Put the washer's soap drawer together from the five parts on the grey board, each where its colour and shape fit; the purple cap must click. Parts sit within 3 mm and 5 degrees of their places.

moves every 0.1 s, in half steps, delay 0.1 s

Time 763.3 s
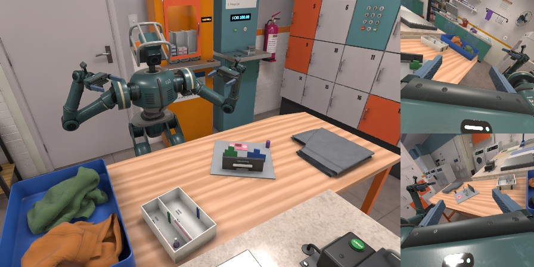C531 R393597522589508456455511411110e309659549 L520602547438507422422478559110e543667616

hold
R500496500 L500496500
R500488500e500488500 L500488500e500488500
R500478500e502478501 L500478500e500478500
R500466500e501468503 L500466500e499466502
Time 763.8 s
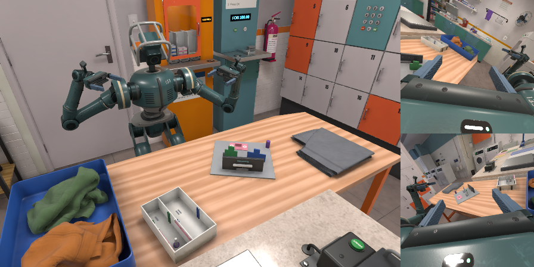C531 R393596522589508456455511411110e309658549 L520600547438507422423478559110e543666616

R500458500e500458500 L500458500e500458500
R500448500e497446496 L500448500e504448497
R500446500e496444494 L500446500e506448496
R500454500e499454497 L500454500e503454499
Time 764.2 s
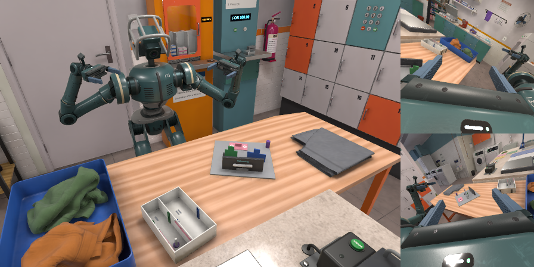C531 R393586522589508456455511411110e309649548 L520590547438507422423478559110e543658616

R500458500e500460500 L500460500e499460502
R500460500e502460501 L500460500e499460502
R500456500e500456500 L500456500e500456500
R500456500e500456500 L500456500e500456500
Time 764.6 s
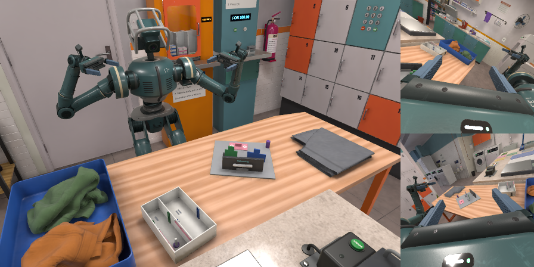C531 R393577522589508456455511411110e309639548 L520581547438507422423478559110e544648616

R500458500e501460503 L500458500e498458499
R500456500e500456500 L500456500e500456500
R500458500e500458500 L500458500e500458500
R500458500e500458500 L500458500e500458500
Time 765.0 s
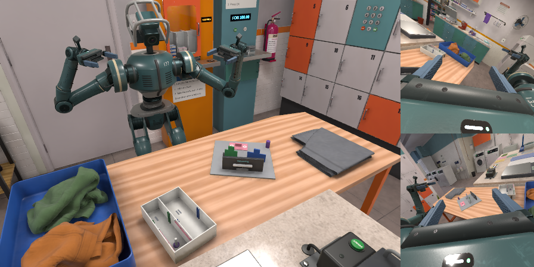C531 R393567522589508456455511411110e309630548 L520572547438507422422478559110e544639616

R500460500e502460501 L500460500e500460500
R500458500e500458500 L500456500e500458500
R500458500e500458500 L500458500e500458500
R500460500e502460501 L500460500e499460502
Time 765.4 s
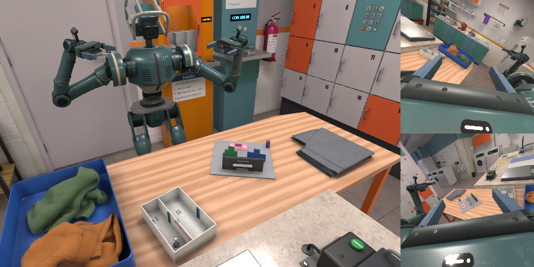C531 R393560522589508456455511411110e309621548 L520564547438507422423478559110e544630616

R500458500e500460500 L500460500e499458502
R500460500e501460503 L500460500e497460501
R500468500e504468506 L500466500e495466502
R500480500e504482506 L500480500e495478502
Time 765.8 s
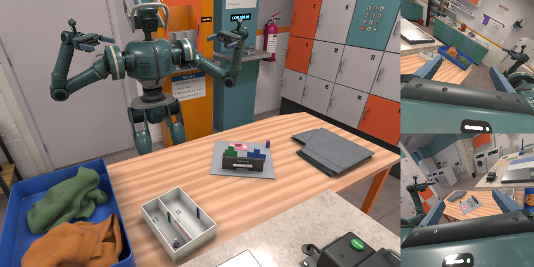C531 R393550522589508456455511411110e309613548 L520555547438507422423478559110e544622616

L500492500
hold
hold
hold
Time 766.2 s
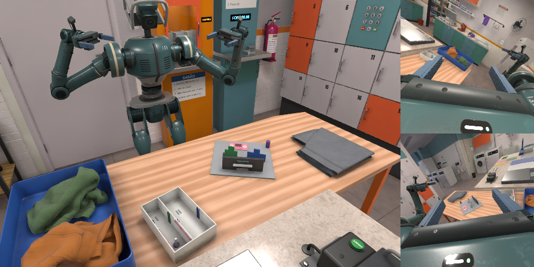C531 R393549522589508456455511411110e309611549 L520553547438507422423478559110e543619616

hold
B502498506
B507495516
B512492528
B517489540
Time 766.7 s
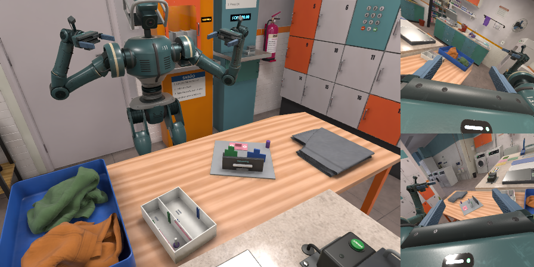C531 R394548520590508457457511410110e310610545 L520553548440507421421478558110e543619617

B522485551
B526483559
B529481567
B532480573
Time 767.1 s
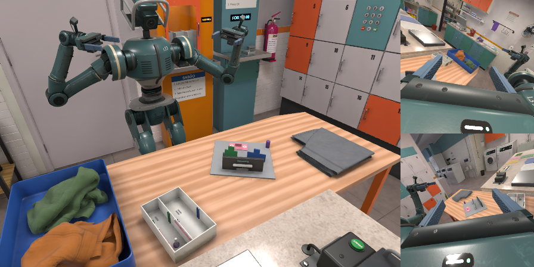C531 R406548507595508470469511405110e320610521 L528553552451507413414478546110e540619624

B534478578
B536478581
B536478582
B536478581
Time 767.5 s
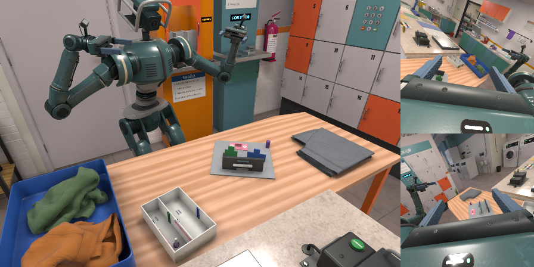C531 R429548490599508492491511401110e342610484 L538553560472507404406478526110e534619633

B534478578
B532480573
B529482567
B525484559
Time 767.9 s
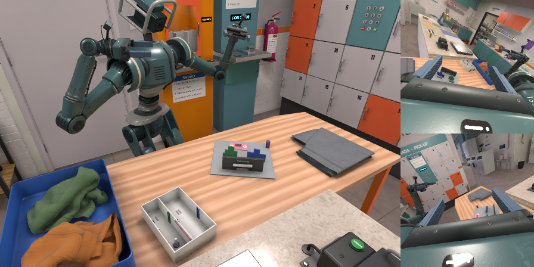C531 R457549478599508515514511402110e373610453 L547553571494507400402478504110e526619642

B521486550
B517488539
B512491528
B507495517
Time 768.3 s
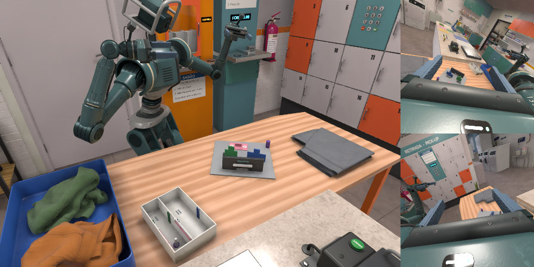C531 R476548474595508529528511405110e396610437 L551553580509507401403478490110e520619646

hold
hold
hold
hold
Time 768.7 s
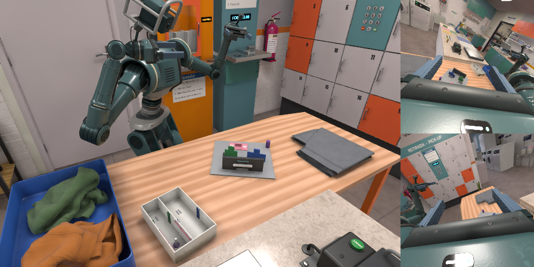C531 R480548474594508532531511406110e401610434 L551553582512507401403478487110e518619647

hold
hold
E499500
E486503
E458508
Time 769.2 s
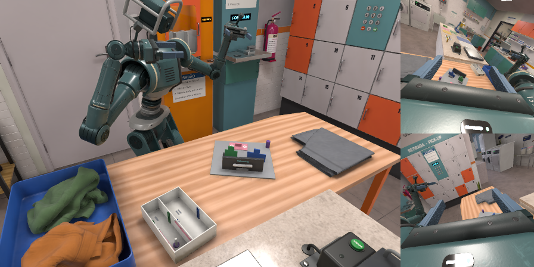C531 R479548474594508532531511406110e401610434 L551553581512507401403478487110e518619647

E424515
E396520
E384523
E391521
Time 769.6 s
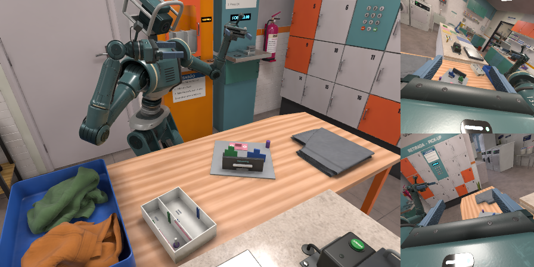C531 R480548474594508532531511406110e401610434 L551553581512507401403478487110e518619647

E418516
hold
hold
hold
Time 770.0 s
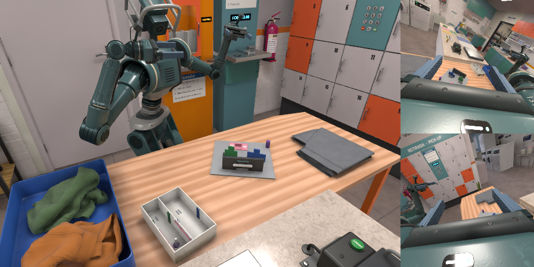C531 R479548474594508532531511406110e401610434 L551553581512507401403478487110e518619647

hold
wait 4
R501500498
R504500493504500500500
R506502487506500502500e507506500
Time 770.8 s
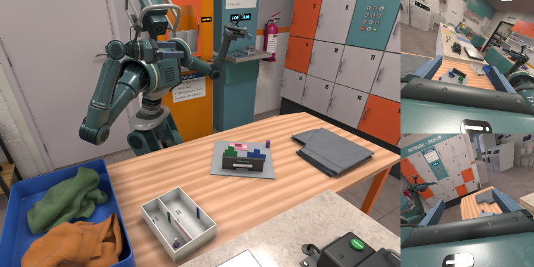C531 R480548474594508532531511406110e401610434 L551553581512507401403478487110e518619647

R509502482508502503500e510508499
R514502478509502504500e511508498
R516504475514502504500e513510501
R521508468516502505500e516516501
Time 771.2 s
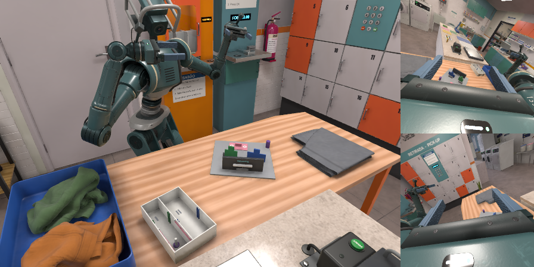C531 R482549470594508532530517406110e403612434 L551553581512507401403478487110e519619647

R526510464517502506500e519516500
R531514463519502508500e522516500
R536518463521500509500e526518500
R541524462522500510500e531518501
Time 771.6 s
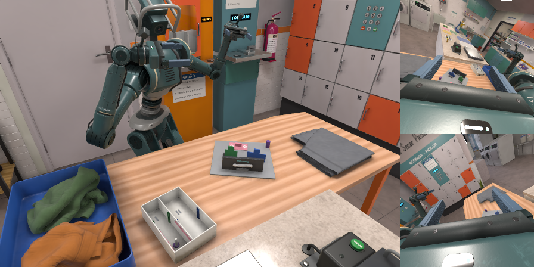C531 R487551464594508532529530409110e407615434 L551553581512507401403478487110e518619647

R547530461523502512500e532518502
R552536464524502515500e535516501
R558542469522500517500e539516502
R565548473521498519500e544516502
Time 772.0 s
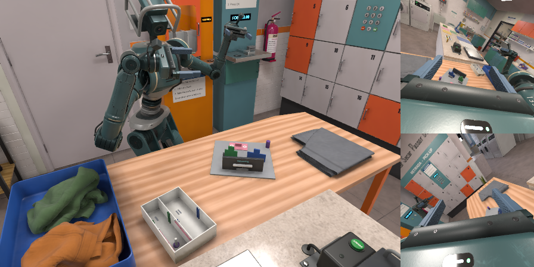C531 R496557456594511533525547415110e413619434 L551553581512507401403478487110e519619647

R571554479520498520500e547514502
R574560488519498522500e548514503
R578564498518496524500e553510503
R582570506516496527500e557506504
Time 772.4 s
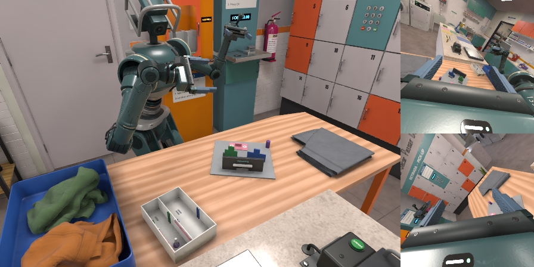C531 R511568452591519538519562424110e423622434 L551553581512507401403478487110e519619647

R583574516512496529500e557504504
R582578524509496530500e554502504
R579580532505494532500e559498505
R575582539501494532500e561496506
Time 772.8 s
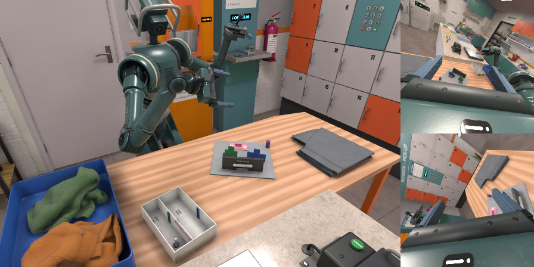C531 R526580455585531543510570430110e435623435 L551553581512507401403478487110e519619647

R572584544498494532500
R567584548494496532500
R561582549489496531500
R552582548485496531500e555480507
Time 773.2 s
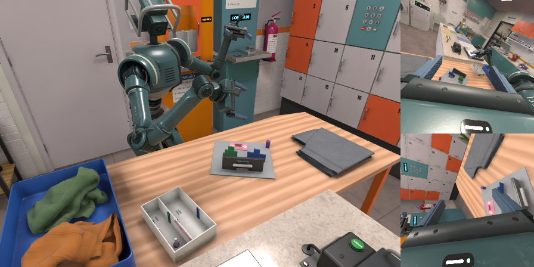C531 R543600465572552546494571429110e448621437 L551553581512507401403478487110e519619647

R546580544483496530500e551476507
R538576537480498527500e548474507
R533572531476500525500e547474509
R527568525475500524500e545474508
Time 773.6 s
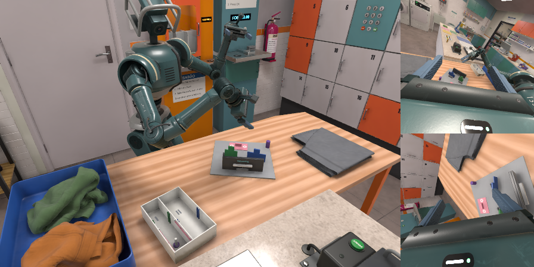C531 R553616474557571540483559421110e459617439 L551553581512507401403478487110e518619647

R522562517474500521500e542474508
R519556508473500520500e538474511
R516550501472502518500e534474510
R512544496471502515500e531474508
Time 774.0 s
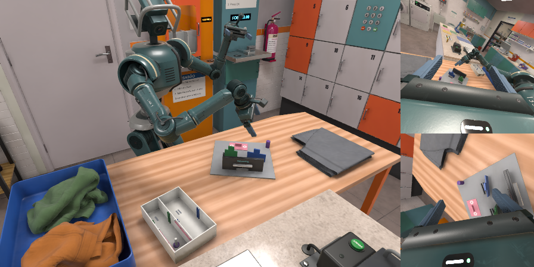C531 R559630478545586525475539411110e468612441 L551553581512507401403478487110e519619647

R510538492474502511500e527472506
R509530487476502511500e524474506
R507526485477504509500e521482509
R505522484478504508500e519484508
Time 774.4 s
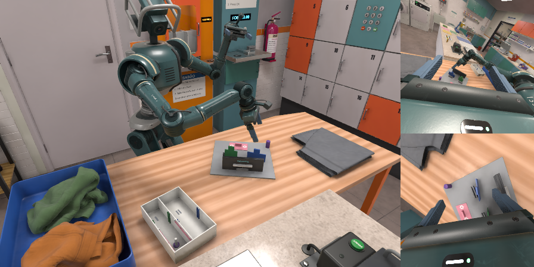C531 R561638476537593507470518406110e474606442 L551553581512507401403478487110e519619647

R505516484482502505500e514482504
R504510486485502505500e512482503
R502506489489502502500
R503504492492502502500
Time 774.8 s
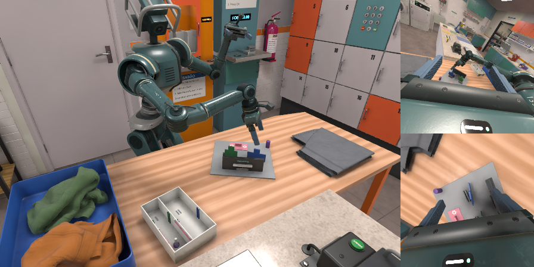C531 R562641473532594493468504405110e477603443 L551553581512507401403478487110e518619647

hold
R501502498
hold
hold
R500500500500500500460
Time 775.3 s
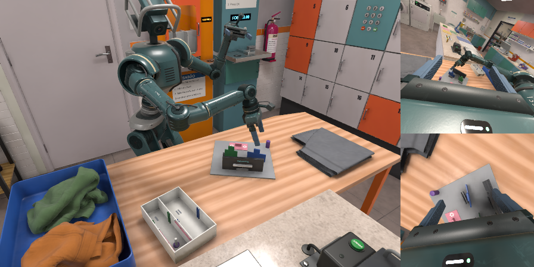C531 R562642472532594489467500406110e478602444 L551553581512507401403478487110e519619647

R500504500500500500460
R500512500500500500460
R500534500500500500460
R498552499500500500460
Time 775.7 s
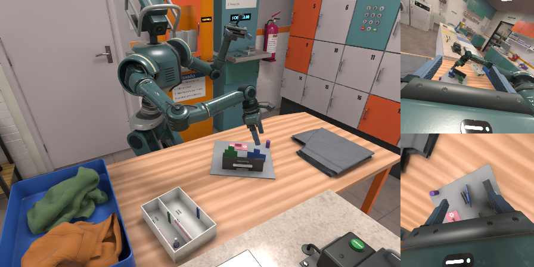C531 R563643472532594489467500406088e478603444 L551553581512507401403478487110e519619647

R497550501500500500460
R498534499500500500462
R500518500
hold
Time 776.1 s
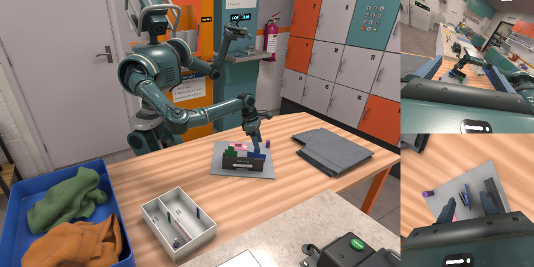C531 R562652472532594489467500406052e477606445 L551553581512507401403478487110e519619647

hold
R500500500
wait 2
R498508506500498500500
R498516511
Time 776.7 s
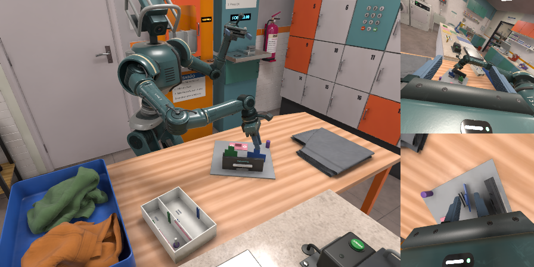C531 R562653472532594489467500406032e477607445 L551553581512507401403478487110e519619647

R498528511500498500500
R500534504
R500534500
R500526500
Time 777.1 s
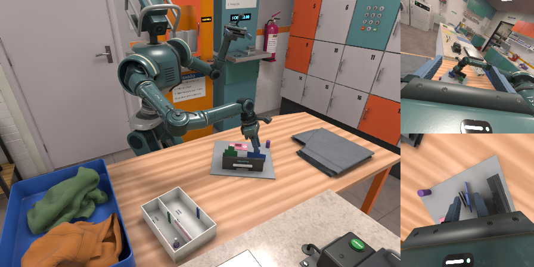C531 R562658473532594490468500405032e476609446 L551553581512507401403478487110e519619647

R500514500
R500504500
R500500500
R500500500500500500468
hold
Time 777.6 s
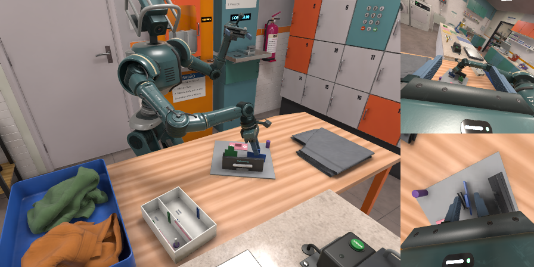C531 R562662473532594490468500405032e476610446 L551553581512507401403478487110e519619647

hold
hold
hold
hold
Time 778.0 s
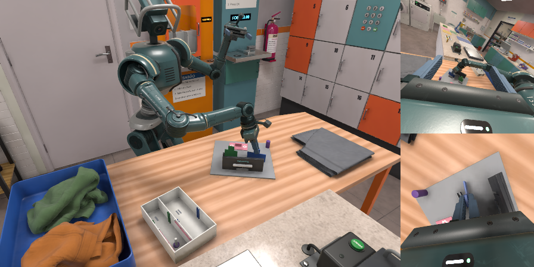C531 R562662473532594490468500405009e476610446 L551553581512507401403478487110e519619647

hold
hold
R500488500
R498472499
R494446494500496500500
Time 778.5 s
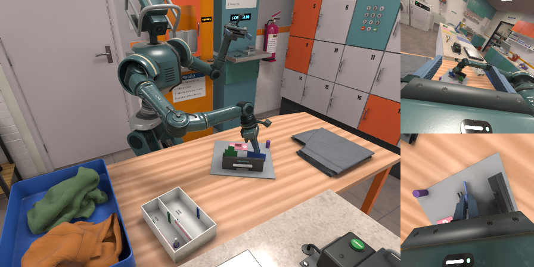C531 R562660473532594490468500405006e476610446 L551553581512507401403478487110e519619647

R485430483500492500500
R468426460500486500500
R453436441500480500500
R438450427500478500500
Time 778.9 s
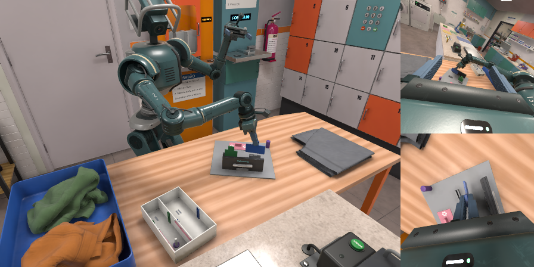C531 R559648469533594491474500404006e473605441 L551553582512507401403478487110e519619647

R434460422500476500500
R431470419500474500500
R431478419499472502500
R430484417499472502500
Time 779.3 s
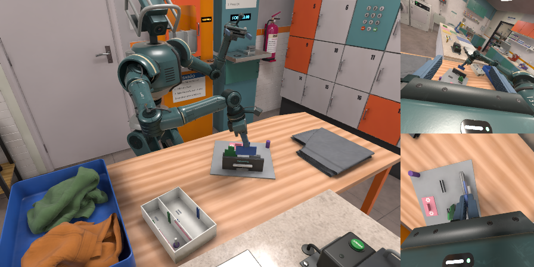C531 R544639451534594498493500400006e456599430 L551553581512507401403478487110e519619647

R430488417500472500500
R430490417498470499500
R428494416498470499500
R427498417499470502500
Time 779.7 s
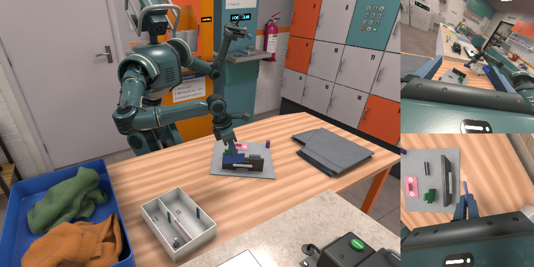C531 R529637434534594505514500401006e438594424 L551553581512507401403478487110e519619647

R428500416499470502500
R427504417499470502500
R428506416498470499500
R428510416498470499500
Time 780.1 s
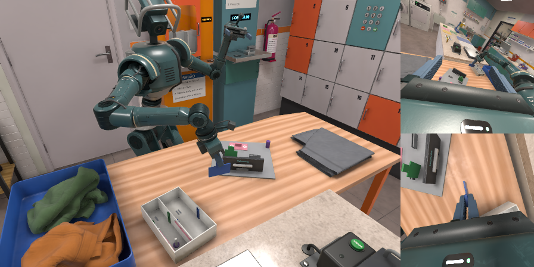C531 R516637419531594511532500405006e423588423 L551553581512507401403478487110e518619647

R427512417497472501500
R429518418499474502500
R429522418499476502500
R435528424499480502500
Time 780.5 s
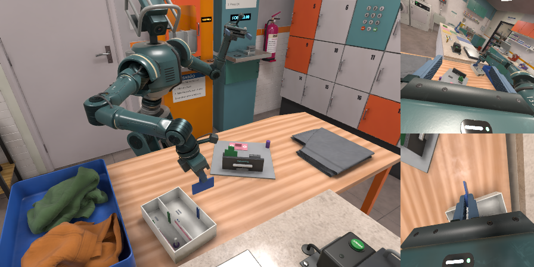C531 R499640399529594518552500415006e416584423 L551553581512507401403478487110e518619647

R443532434499484502500
R460530455499488502500
R477522476498492499500
R490512489
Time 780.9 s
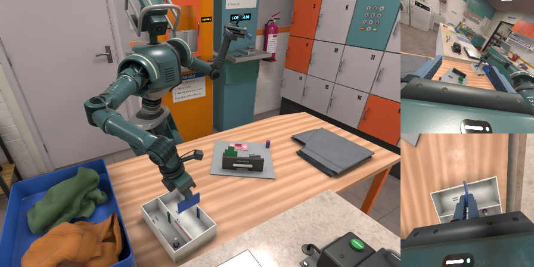C531 R489646387526594521561500421006e416585423 L551553581512507401403478487110e519619647

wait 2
R500500500
hold
R500500500
hold
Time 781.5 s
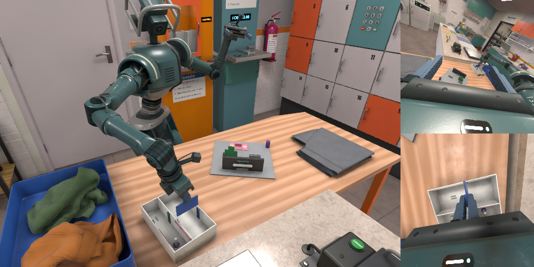C531 R488647386527594520562499421006e416585423 L551553581512507401403478487110e519619647

hold
R500504500502500501500
R500508500
R503512499502498501500
R500512500
R500514500
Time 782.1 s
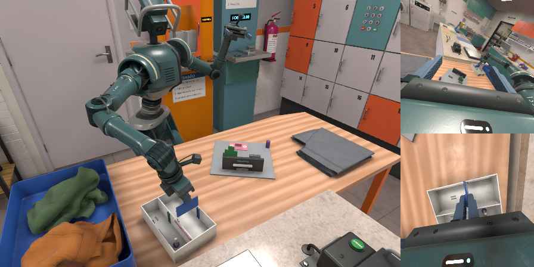C531 R488649386526594522562501422006e417586423 L551553581512507401403478487110e519619647

R500516500
R500520500
R500522500
R500532500
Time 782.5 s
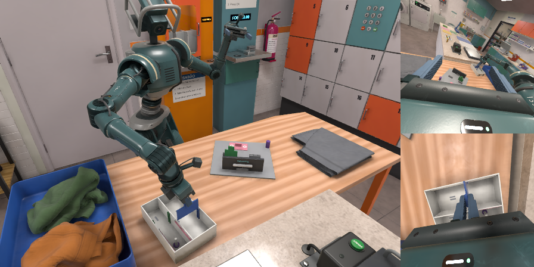C531 R488651386526594522562501422006e418587423 L551553581512507401403478487110e519619647

R500542500499500502500
R498544499
R501538498
R500530500
